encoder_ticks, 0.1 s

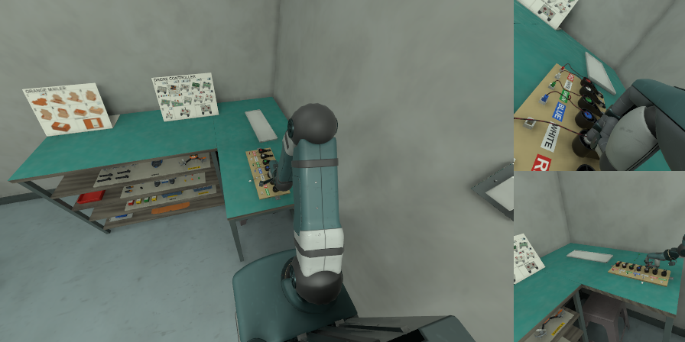R joints 10 37 131 -46 6, 578 -69 42, 37 0 -93, 90 -24 36, 0, tips 21 44 80, 17 48 124, 6 44 74. Torso joints 618. Base. Head -14 49. Camera 12 154 747, 64 -16 -75, -25 -97 0
2157,2466,3541,1524,2117,0,21,44,80,17,48,124,6,44,74,618,0,0,2048,1884,2605

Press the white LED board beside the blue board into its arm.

2157,2498,3527,1519,2116,0,21,44,81,16,51,125,6,44,75,617,0,0,2048,1884,2605
